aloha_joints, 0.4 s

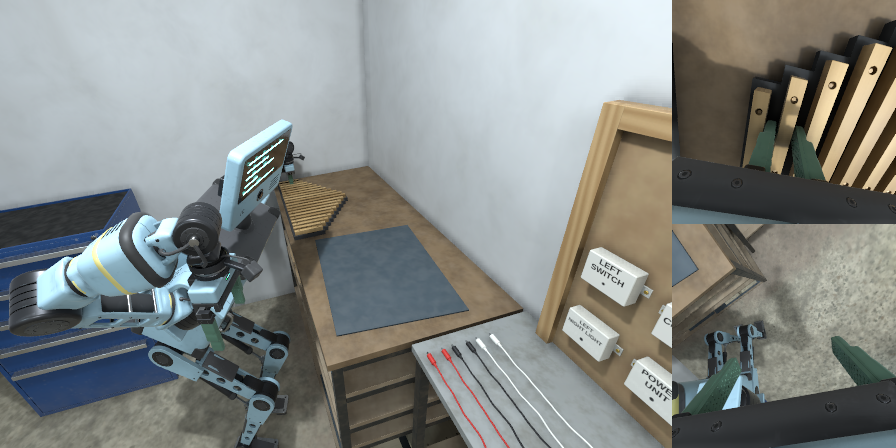R joints 66 137 1 110 144 -105 15, 271 -419 283, 0 0 -100, 0 -100 0, 110. L joints 103 116 -72 57 99 -93 -38, 116 838 30, 1 0 -100, 33 -94 0, 21. Torso joints 275. Base. Camera 557 -881 759, -11 86 -50, 99 8 -8
[1.798, 2.028, -1.257, 0.987, 1.735, -1.628, -0.668, 0.19, 1.148, 2.400, 0.019, 1.928, 2.507, -1.836, 0.263, 1.00, 0.275, 0.000, 0.000, 0.000]

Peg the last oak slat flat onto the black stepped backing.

[1.759, 2.029, -1.179, 0.967, 1.725, -1.675, -0.676, 0.19, 1.149, 2.398, 0.017, 1.927, 2.506, -1.837, 0.262, 1.00, 0.275, 0.000, 0.000, 0.000]
